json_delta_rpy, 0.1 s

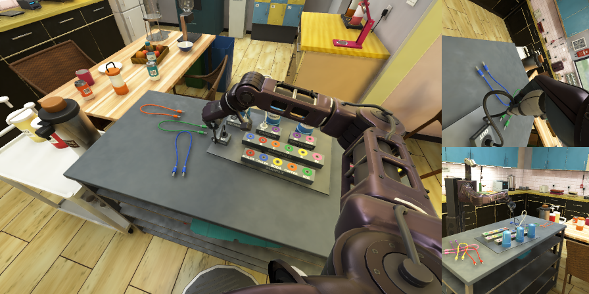R 533 -151 178, 31 -13 -94, 38 93 0, 0, tips 13 33 106, 14 48 107, 5 37 56, -8 34 51, -18 34 46. Base. Head -20 50. Camera 124 -29 580, 61 -22 -77, -34 -94 0

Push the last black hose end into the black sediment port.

{"arm": {"position": {"x": 0.2, "y": -0.1, "z": 1.3}, "ring": {"ring_x": 0.1, "ring_y": 0.0, "ring_z": -1.2}}}
